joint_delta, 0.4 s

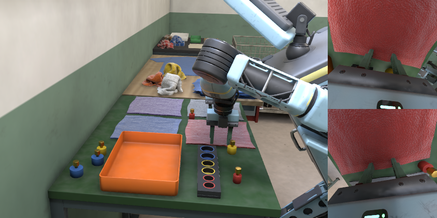R joints 92 70 -62 138 84 -93 153, 360 -274 16, 1 7 -100, 100 5 1, 49. L joints 145 1 -113 114 -78 58 19, 347 -53 16, 0 -6 -100, -100 -6 0, 49. Torso joints 336. Base. Camera 391 1072 530, 14 -93 -33, -99 -16 2

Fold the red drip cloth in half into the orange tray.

R497500498497500503497495 L498498497499497498501495 B500500500
